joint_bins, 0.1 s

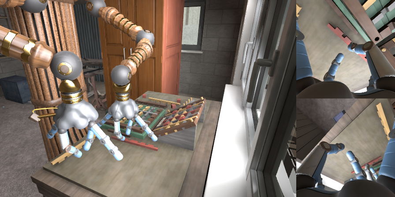R joints 85 91 -122 117 75 -61 -50, 473 -512 150, 0 0 -100, 7 100 0, 16, tips 0 -18 179, 146 0 158, 0 18 179, -146 0 157. L joints -11 65 -97 74 68 -77 -5, 514 -278 70, 0 1 -100, 7 100 1, 25, tips 0 23 179, 146 0 158, 0 -22 179, -146 0 158. Torso joints 458. Base. Camera 845 -893 531, -31 87 -38, 94 33 -1

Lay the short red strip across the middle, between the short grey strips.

128 128 128 127 129 127 128 21 128 128 128 128 128 128 128 128 128 128 128 128 128 128 128 128 128 128 128 33 128 128 128 128 128 128 128 128 128 128 128 128 128 128 128 128
